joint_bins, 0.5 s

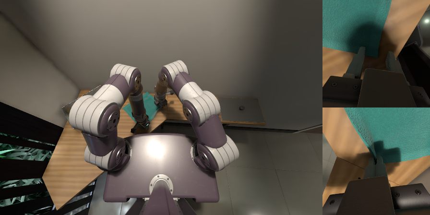R joints -28 58 21 82 0 19 -101, 431 6 839, 0 0 -100, 78 63 0, 4. L joints -17 26 64 98 2 -8 -25, 280 124 838, 1 0 -100, -64 -77 -1, 48. Torso joints 803. Base. Head 0 63. Camera 5 0 1658, 45 0 -89, 0 -100 0

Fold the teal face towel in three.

128 128 128 128 128 128 128 5 126 135 129 123 130 125 130 129 128 128 128 128 128 128
